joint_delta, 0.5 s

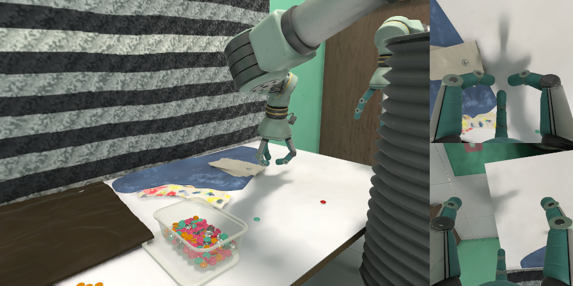R joints 70 38 -76 98 -144 115 130, 509 -197 170, 0 0 -100, 36 93 0, 142, tips 0 -82 147, 71 41 147, -71 41 147. L joints 64 22 -81 71 -145 86 -103, 603 133 55, 19 -2 -98, -62 -78 -10, 26, tips 0 21 133, 18 -10 133, -18 -10 132. Torso joints 19. Camera -76 581 335, 90 -36 -26, -38 -92 -4

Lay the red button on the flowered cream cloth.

R501500500500500501500500 L479556448755464614585501t500499500i500500500m499500500
